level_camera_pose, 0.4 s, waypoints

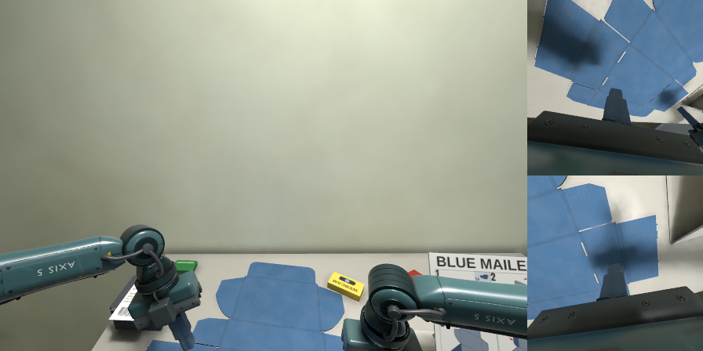R 190 490 279, 0 100 0, 99 0 -17, 0. L -144 445 324, 31 94 -12, 94 -28 21, 0. Base. Head -6 20. Camera 572, 0 33 94, 100 0 0
R547623320500600500599500483000 L464611331531594488594472521000 B500500500 E500500

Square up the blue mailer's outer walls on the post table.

R547622320501600500599499483000 L457614333510599495599490495000
